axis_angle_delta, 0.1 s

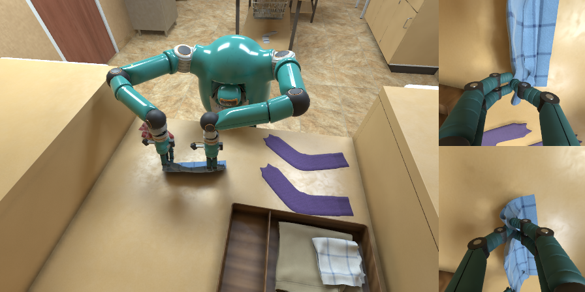R 506 -197 87, 10 1 -100, -98 -15 -10, 0, tips 0 -6 146, 12 4 147, -12 5 147. L 488 0 87, 10 1 -99, -98 -14 -10, 0, tips 0 5 143, 12 -7 145, -12 -6 145. Base. Camera 1015 179 878, -62 -17 -77, -21 98 -5

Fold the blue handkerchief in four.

right position: -1.0 0.0 2.6; rotation: 0.00 -0.79 -0.62 4.1; thumb: 0.0 2.5 -1.5; index: 0.0 -1.9 -1.0; middle: 0.0 -2.1 -1.1
left position: -0.2 0.0 2.7; rotation: 0.00 -0.79 -0.62 4.1; thumb: 0.0 -1.5 -0.9; index: 0.0 1.3 -0.6; middle: 0.0 1.3 -0.6
base: 0.0 0.0 0.0
